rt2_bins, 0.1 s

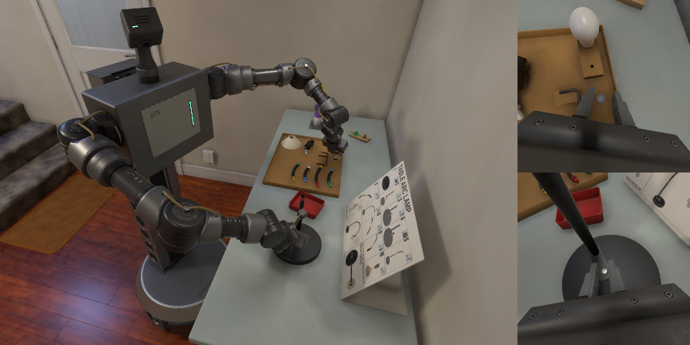R 573 103 42, -7 70 -71, 99 10 0, 17. L 472 671 46, 2 54 -84, 100 -5 0, 31. Base. Camera 857 -533 863, -46 64 -62, 81 59 0

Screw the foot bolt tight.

0 128 128 128 129 128 151 215 128 128 128 128 128 128 182 128 128 128
